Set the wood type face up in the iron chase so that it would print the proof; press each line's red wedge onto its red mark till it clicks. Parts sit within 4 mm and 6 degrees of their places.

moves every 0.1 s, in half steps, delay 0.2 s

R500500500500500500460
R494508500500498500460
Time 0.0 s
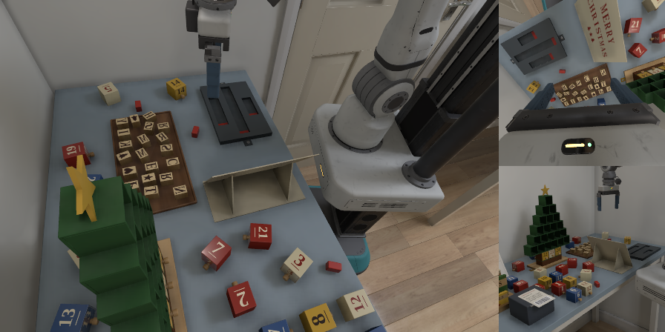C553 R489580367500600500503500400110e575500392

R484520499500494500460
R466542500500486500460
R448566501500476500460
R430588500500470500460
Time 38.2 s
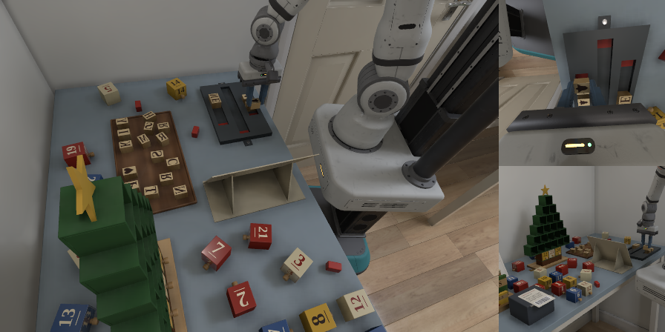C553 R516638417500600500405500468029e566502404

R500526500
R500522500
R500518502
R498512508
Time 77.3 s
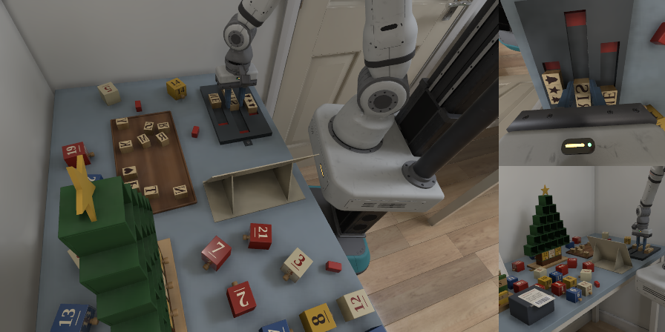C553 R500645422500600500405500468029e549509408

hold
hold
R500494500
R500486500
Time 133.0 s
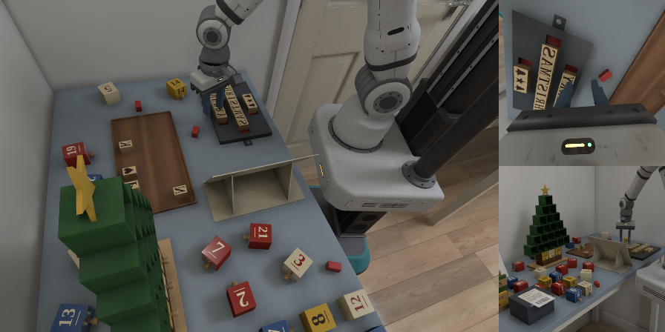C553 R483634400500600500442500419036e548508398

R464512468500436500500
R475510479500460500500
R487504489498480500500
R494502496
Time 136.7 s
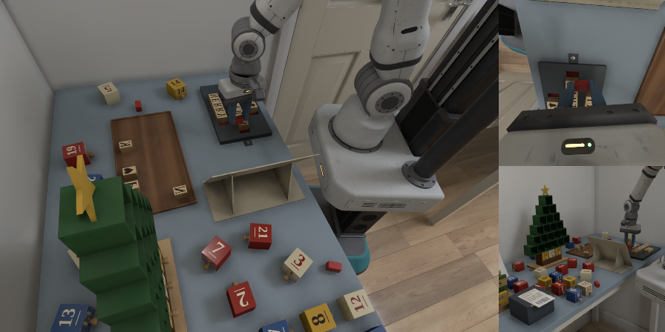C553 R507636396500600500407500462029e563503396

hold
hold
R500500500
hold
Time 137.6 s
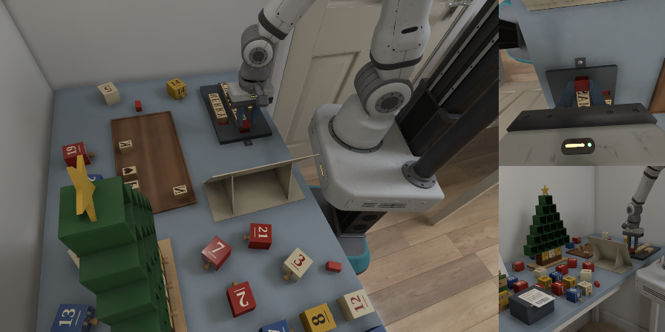C553 R509640396500600500405500468029e561503396

R500522500
R500520500
R500520500
R500516500
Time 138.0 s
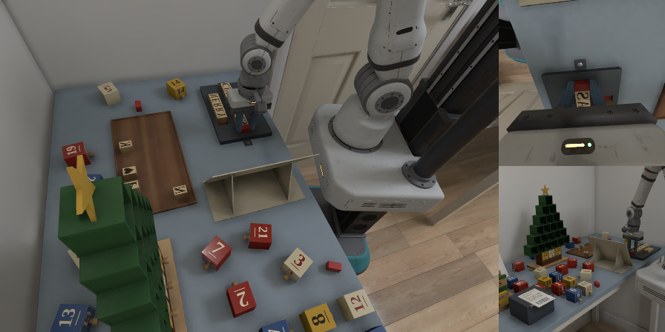C553 R509644396500600500405500468029e556505396

R500516502
R500518502
hold
hold
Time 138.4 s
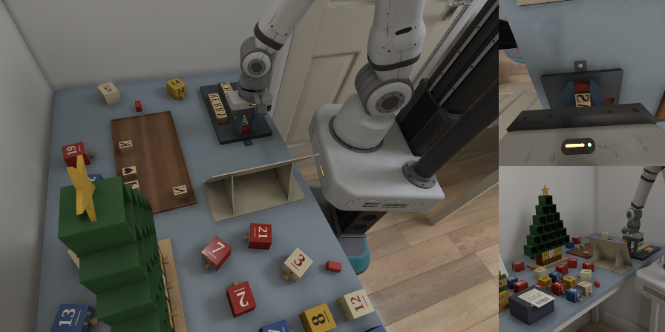C553 R509645396499600500405499468029e555505396

R500506502
R500498500
R500496500
hold
R500494500
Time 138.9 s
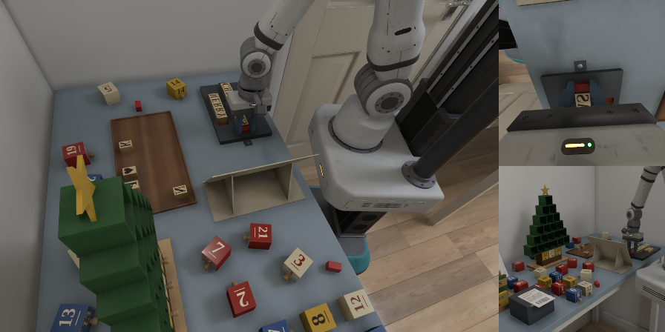C553 R509645396500600500405500468029e555505396

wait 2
R500504500
R500510500
R500514500
R500516500
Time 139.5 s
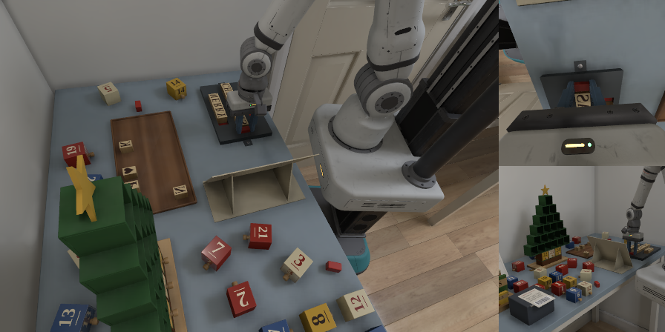C553 R509645396499600500405500468029e555505396

R500510500
R500504500500500500511
R500502500
hold
hold
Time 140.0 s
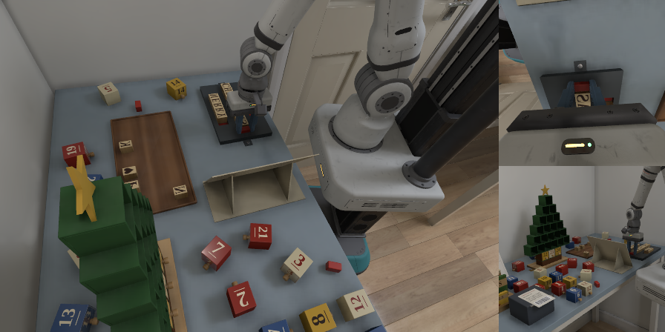C553 R509645396499600500405500468029e555505396

hold
R502492500
R500482500
R500468500
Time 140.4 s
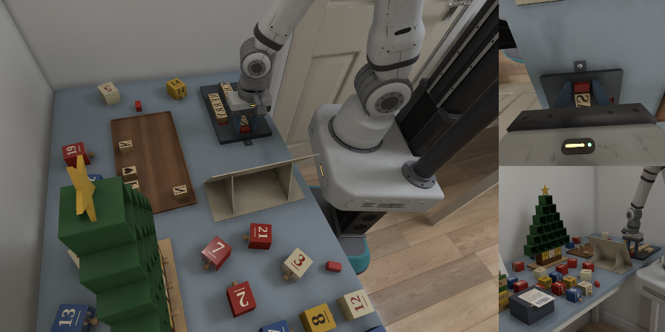C553 R509645396499600500405500468040e555505396

R494458502500496500500
R478454507500486500500
R455458512500474500500
R427472518500456500500
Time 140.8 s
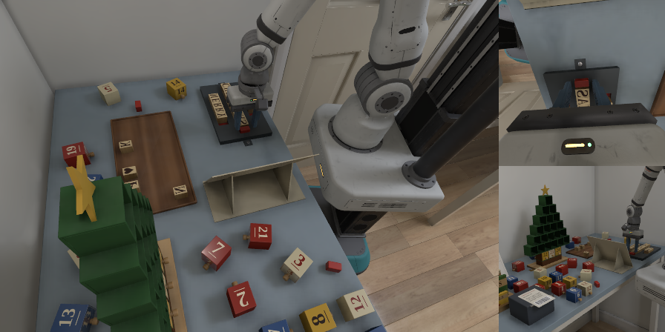C553 R509638396499600500406499466040e562503397

R403486523500442500500
R384498528500432500500
R378500529500428500500
R376502531500426500500
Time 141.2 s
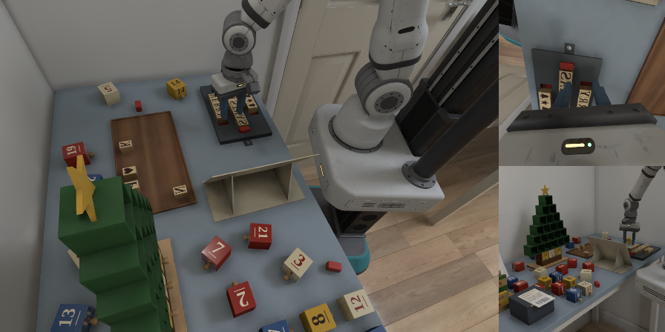C553 R493633400499600500422499438040e553506398

R376500531500424500500
R376502531500424500500
R376502529502426500500
R376502529502428502500
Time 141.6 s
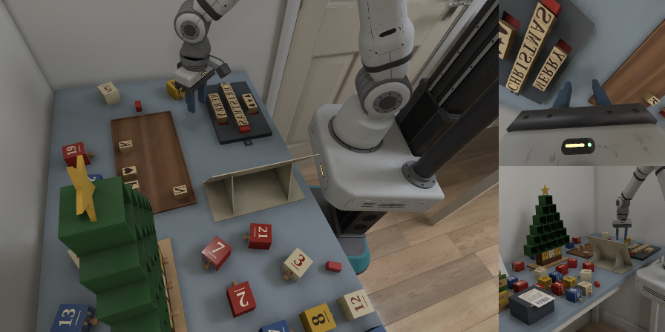C553 R468633406500600499463499407040e536515401

R378504529500430502500
R388508528500442502500
R402512525500456500500
R431512516502474500500
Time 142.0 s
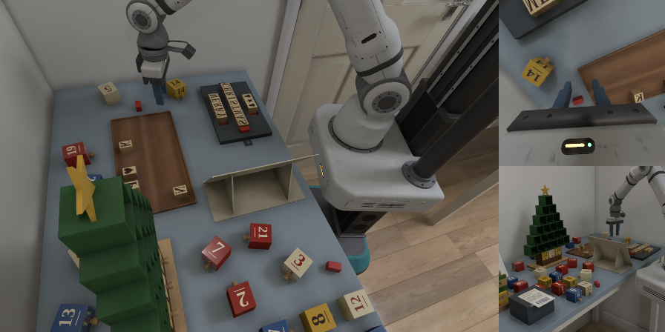C553 R443634412500600499512499401040e520529404

R457510512500488502500
R480504505
R494500502500500502500
R500500500
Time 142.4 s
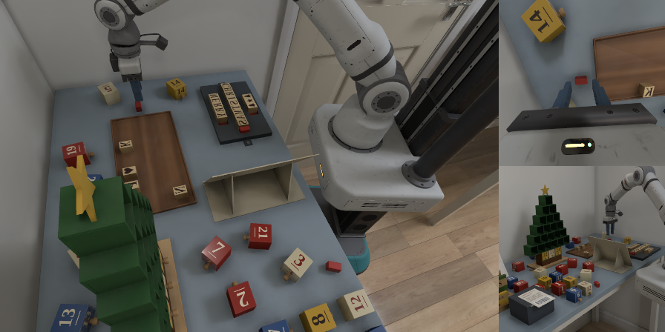C553 R431636415500600500528499404040e513537406

hold
hold
hold
hold
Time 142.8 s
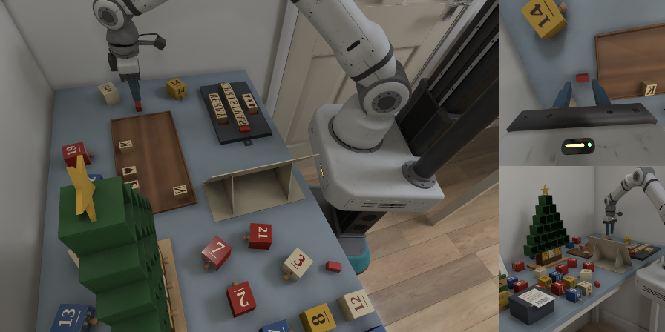C553 R430636415500600500528500404040e513537406

hold
R500502500
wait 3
R502512498
R500526498
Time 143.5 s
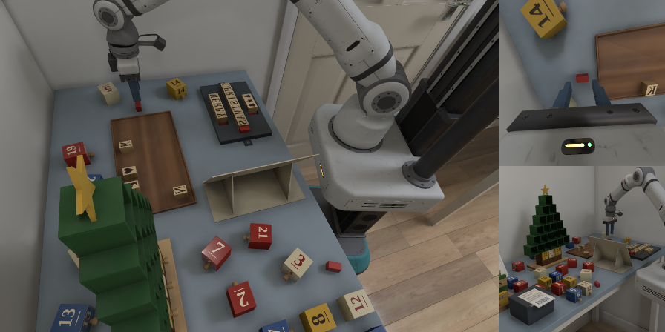C553 R430637415500600500528500404040e513537406

R500536498
R500534500
R502530500
R500524500
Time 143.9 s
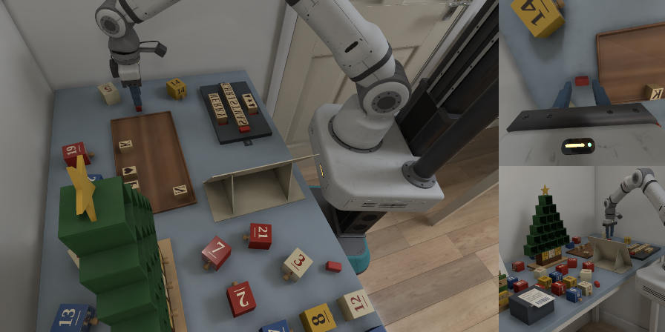C553 R430643415500600500528500404040e511539406

R500516500
R500508500500500500460
R500504500
hold
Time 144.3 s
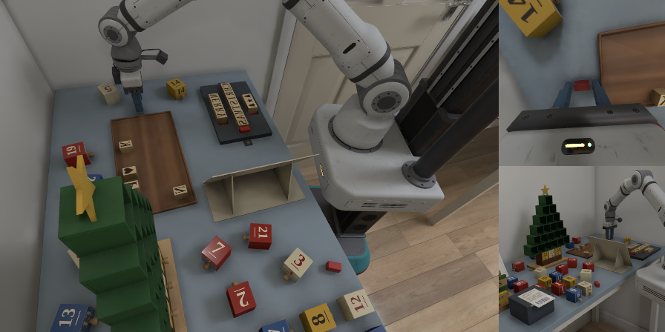C553 R430646415500600500528500404040e510541406

R500500500
hold
hold
R500498500
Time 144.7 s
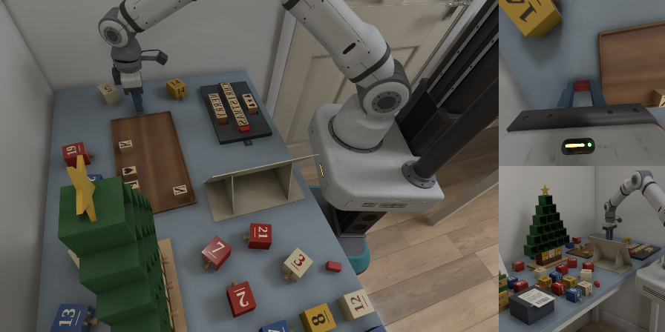C553 R430647415500600500528500404029e510541406

R500492500
R500482500
R500466500
R502452500500502500500
R512444499500510500500
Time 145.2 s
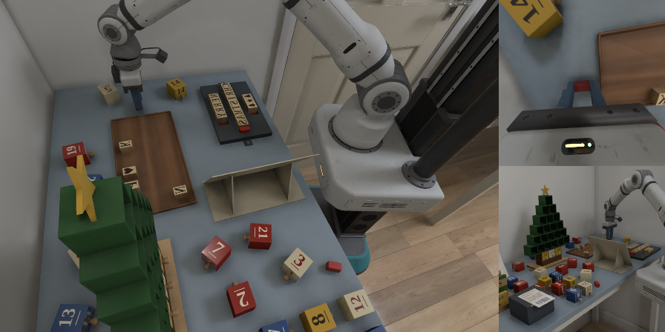C553 R430643415500600500528500404029e511540406

R530446496500520500500
R557456489500540500500
R583468483500562500500
R605484478500580500500
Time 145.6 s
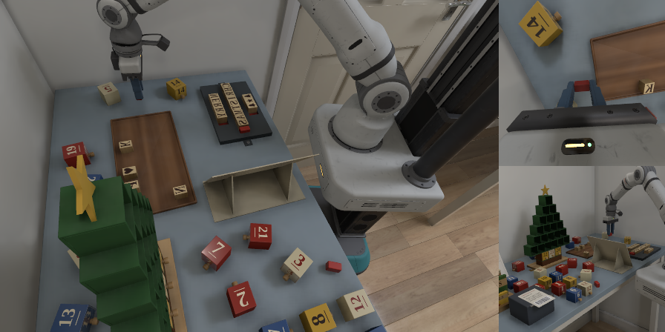C553 R436633414500600500514500401029e518531405

R620492475500590498500
R628498473500594498500
R628500473500594498500
R628506475500594500500
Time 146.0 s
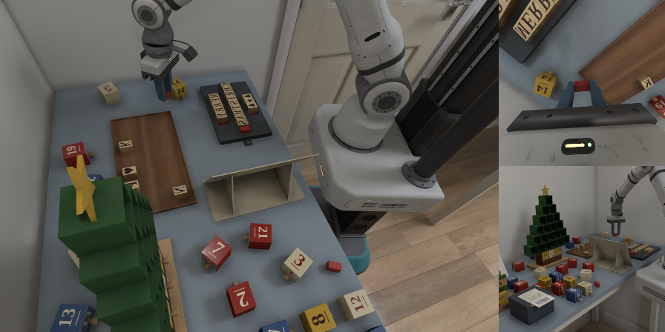C553 R458631409500600500455500410029e533517402

R623512477498590500500
R613520478498576500500
R597524481500558498500
R569522486500536498500
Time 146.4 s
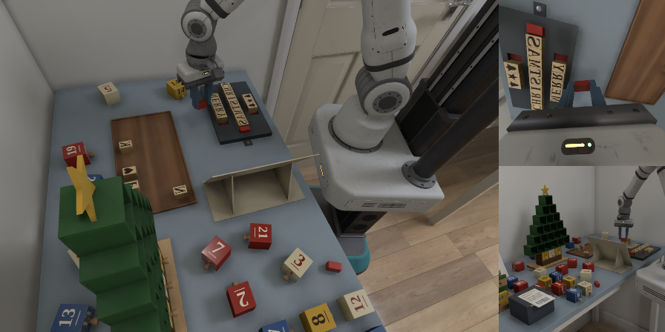C553 R483633404499600500412499452029e548508400

R543516490500518498500
R520508495
R508504498500502500500
hold
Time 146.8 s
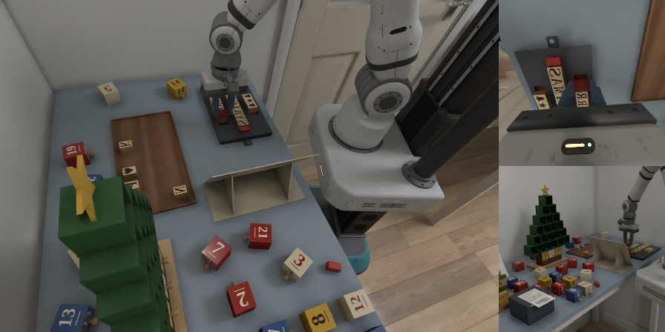C553 R493637402500600500405500468029e552507399

hold
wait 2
R500510500
R500520498
R500526498
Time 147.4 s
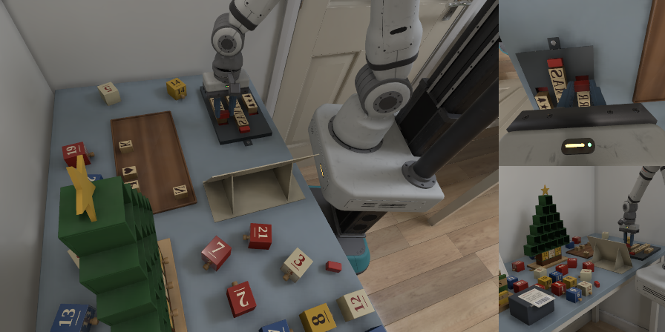C553 R494637402500600500405500468029e552507399

R500526500
R502524500
R500520500
R500518500
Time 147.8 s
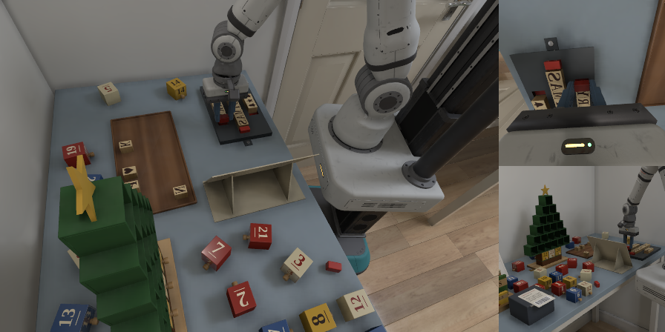C553 R493642402500600500405500468029e548509399

R500518500
R502516500
R502514500
hold
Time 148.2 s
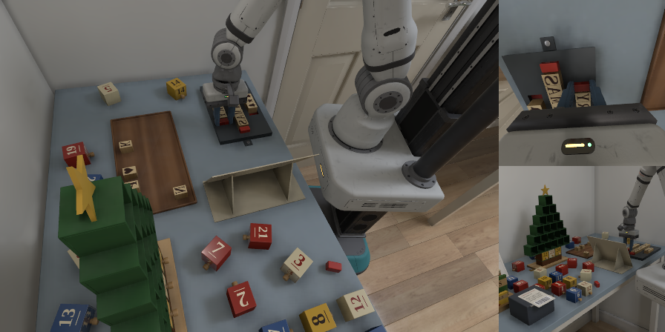C553 R493645402500600500405500468029e545510399

hold
R502516500
R502518500
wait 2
R500508500
R500498500500500500500
R500496500
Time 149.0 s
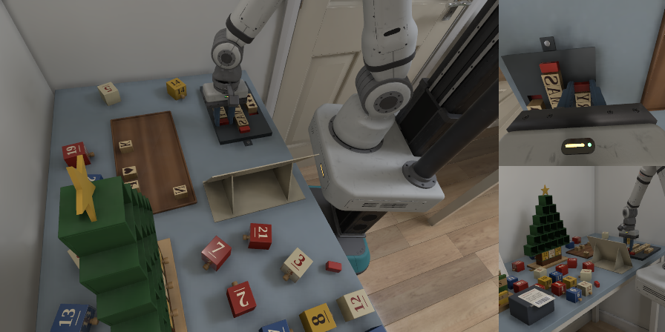C553 R493645402500600500405500468029e545510399

hold
hold
R500504500
R500512500
R500516500
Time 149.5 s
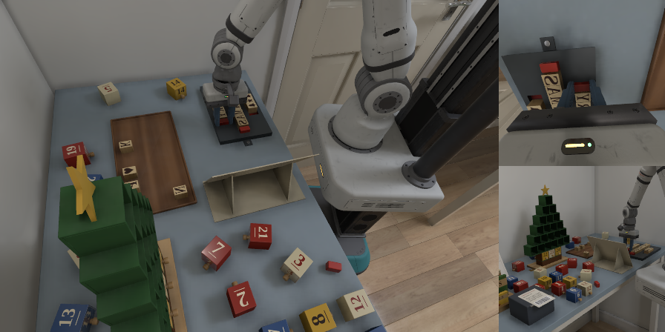C553 R493645402500600500405500468029e546510399

hold
R500512500
R500504500500500500511
hold
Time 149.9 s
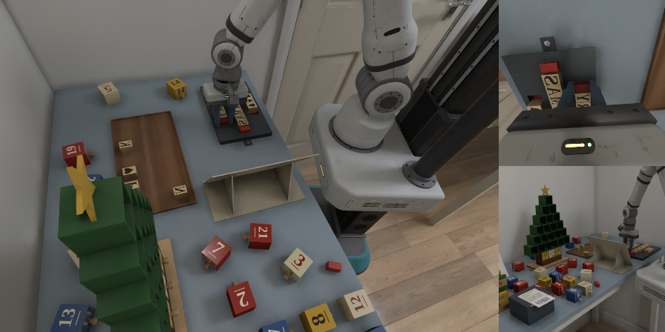C553 R493645402500600500405500468029e545510399

hold
hold
R500498500
R500490500
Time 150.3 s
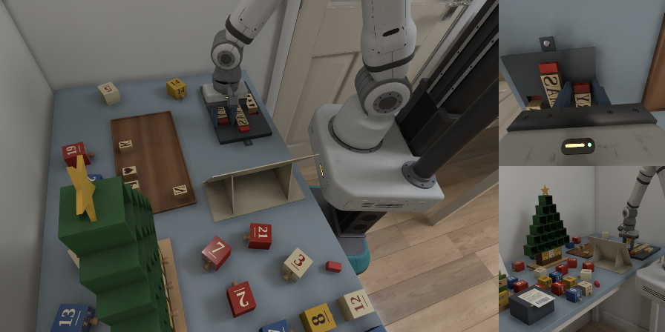C553 R493646402500600500405500468040e545510399

R500478498
R502460496500498500500
R507446490500492500500
R518442471500478500500
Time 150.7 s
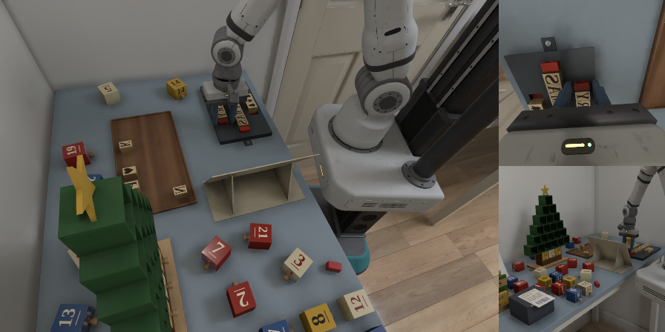C553 R494642402500600500405500468040e549508399

R531446448500460500500
R544460424500444500500
R549474415500438500500
R542486428500452498500
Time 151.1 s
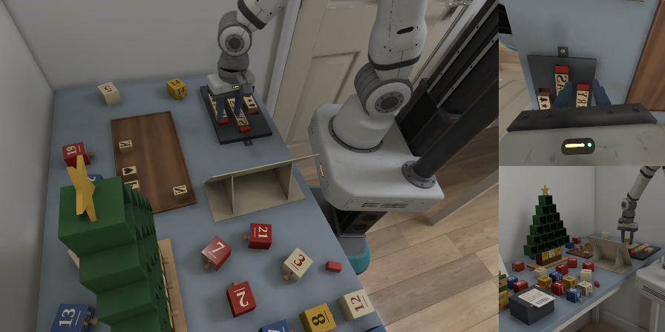C553 R499631392499600500416499446040e561503395

R529492452500468498500
R513498477
hold
hold
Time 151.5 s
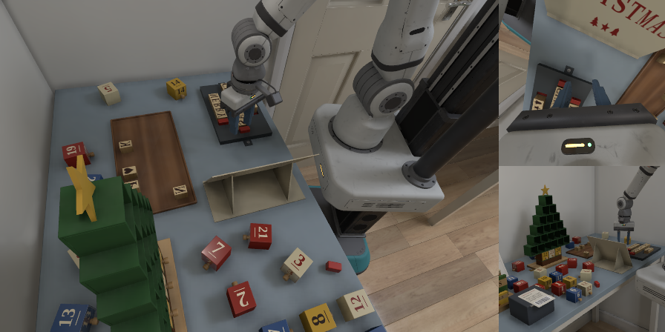C553 R505629381500600501432500426040e567502392

R500500500
hold
B496500500
B486500500
B474500500
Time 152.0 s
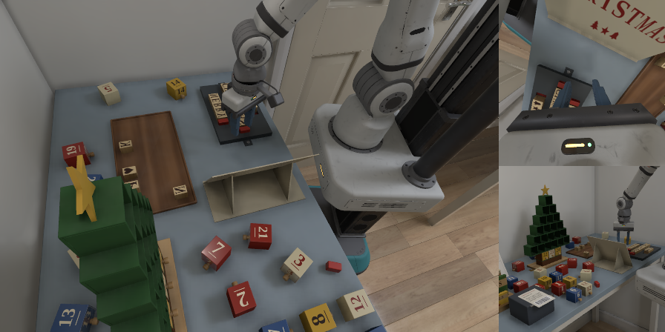C553 R505629381500600500432500426040e567502392

B466500500
B467500501
B476500501
hold
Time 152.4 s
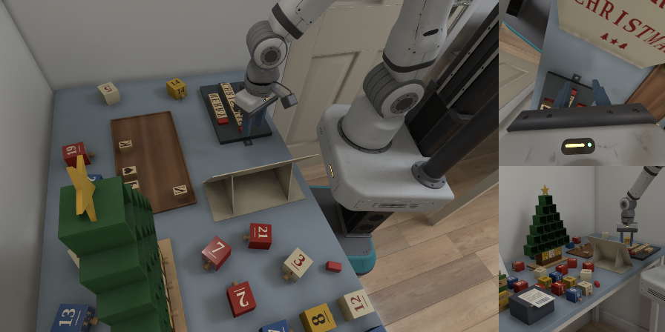C553 R516629382500600500432500426040e579502393

hold
hold
hold
hold
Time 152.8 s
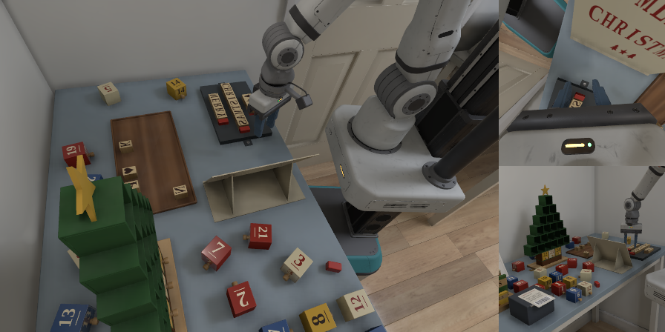C553 R520629382500600500432500426040e582502393

hold
hold
hold
R505490490500494500500 B500500500
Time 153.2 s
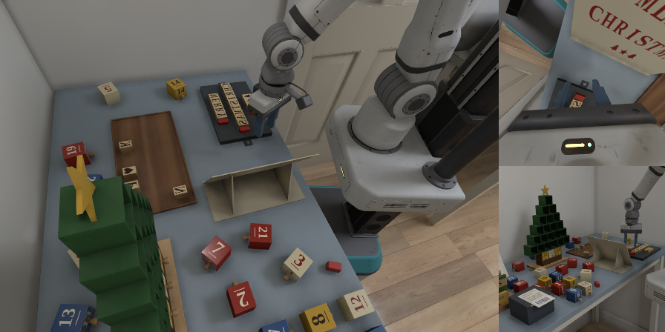C553 R520629382500600500432500426040e582502393

R509478478500484500500
R518456461500470500500
R525440445500456500500
R530424428500446500500
R537416420500440500500
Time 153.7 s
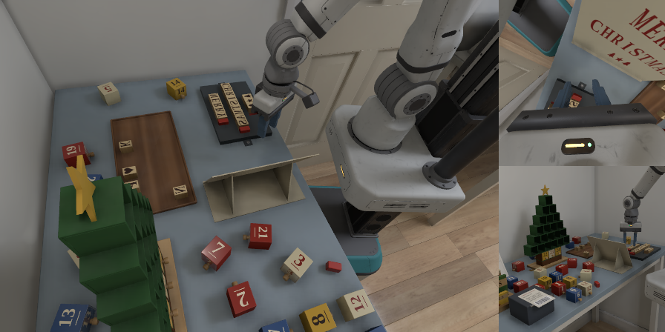C553 R523623376500600500443500418040e590500393

R539416414500434498500
R539422412498432498500
R541438404498428498500
R546458398500422498500
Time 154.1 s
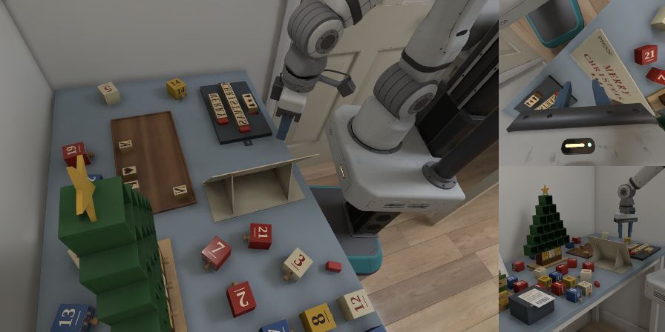C553 R530607360499600501483501401040e602499395

R548488395500418498500
R546516394498420498500
R544546398498424498500
R541566404498428500500
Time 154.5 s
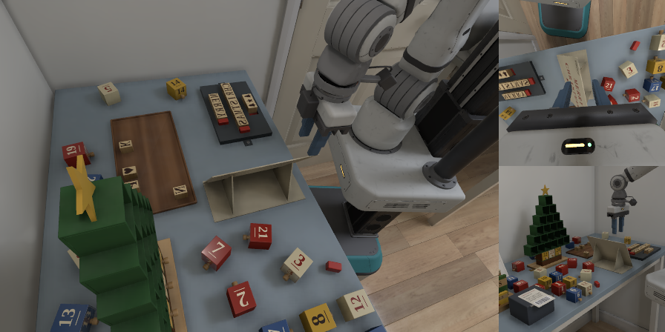C553 R539600340500600501536501407040e601499392

R541580408500430500500
R541586412500432500500
R539590412498436498500
R537590416498442498500
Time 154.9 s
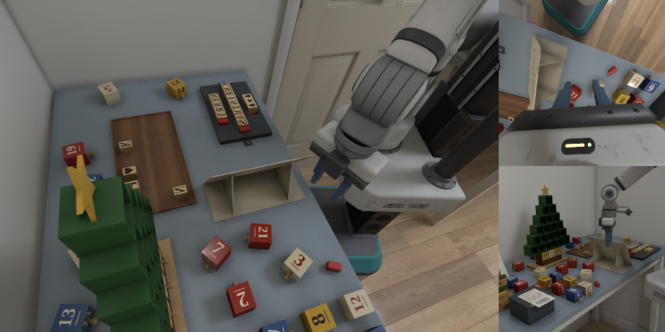C553 R547613321499600501576501436040e593501378

R534584422498454500500
R532572430498468500500
R523554449498482500500
R514534467
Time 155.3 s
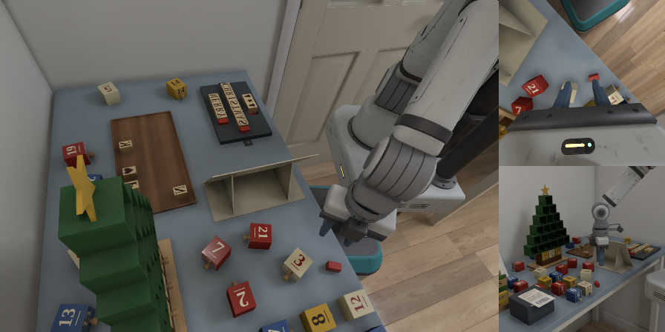C553 R555630304500600501595501467040e587508361

R507518484
hold
hold
hold
